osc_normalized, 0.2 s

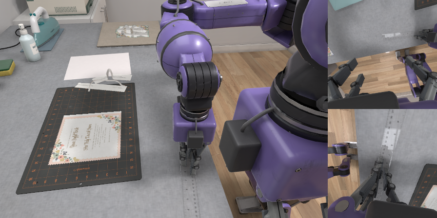R 505 129 801, 1 0 -100, 99 -12 0, 8. L 485 372 1004, 0 0 -100, 0 -100 0, 128. Camera 617 496 1286, -10 -77 -64, -99 12 1

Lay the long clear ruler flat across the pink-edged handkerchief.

[0.022, -0.004, 0.003, 0.000, -0.001, -0.028, 0.86, 0.000, 0.000, 0.000, 0.000, 0.000, 0.000, -1.00]
